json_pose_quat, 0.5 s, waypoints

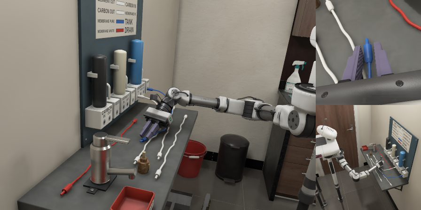R 780 -93 23, 33 76 -56, 92 -39 0, 20. Camera 569 839 466, 17 -93 -31, -98 -20 7
{"arm": {"position": [0.780, -0.093, 0.023], "rotation": [0.257, -0.737, -0.487, -0.392], "gripper": 0.020}}

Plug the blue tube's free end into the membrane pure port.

{"arm": {"position": [0.785, -0.095, 0.014]}}
